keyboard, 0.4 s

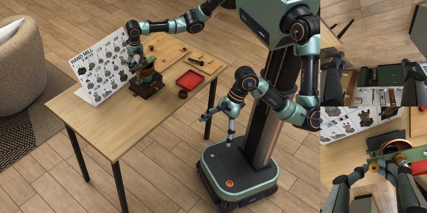R -153 1175 1421, 0 100 -1, 81 0 58, 18, tips 0 -19 146, 12 16 147, -12 16 146. L 188 972 786, -38 89 -24, 53 0 -85, 126, tips 0 75 145, 12 -74 147, -12 -74 147. Base. Camera 1382, -2 73 69, 100 2 0

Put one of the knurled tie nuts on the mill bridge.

R> r8 q39 z9 thumb 0 -4 1 index 0 5 0 middle 0 5 0
